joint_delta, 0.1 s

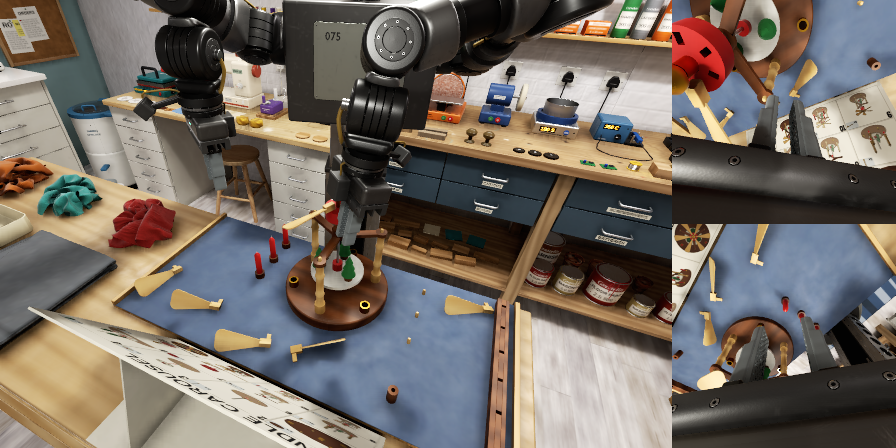R joints 123 33 -116 120 -70 20 47, 462 -235 280, 0 0 -100, -80 -60 0, 36. L joints 112 5 -114 92 -59 19 120, 539 15 237, 4 -15 -99, 86 51 -4, 14. Torso joints 827. Camera 990 40 587, -80 -8 -59, -12 99 3

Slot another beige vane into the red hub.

R500502500501500500499500 L436550466468595451314522
